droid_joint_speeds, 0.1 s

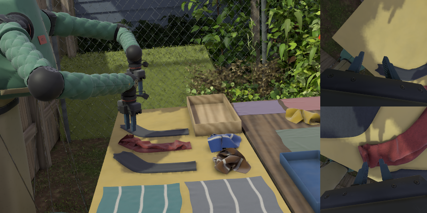R joints 63 59 -90 124 68 -78 21, 562 -240 77, -4 3 -100, 73 -68 -5, 30. L joints 71 52 -92 128 70 -84 118, 560 169 142, 0 1 -100, 64 -77 -1, 50. Torso joints 788. Base. Camera 820 -2072 679, -6 96 -27, 100 4 -8

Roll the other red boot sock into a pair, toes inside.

[-0.04, -0.15, -0.14, 0.19, -0.66, -0.28, 0.44, 0.73, 0.00, 0.00, 0.00, 0.00, 0.00, 0.00, 0.00, 0.54, 0.000, 0.000, 0.000, 0.00]
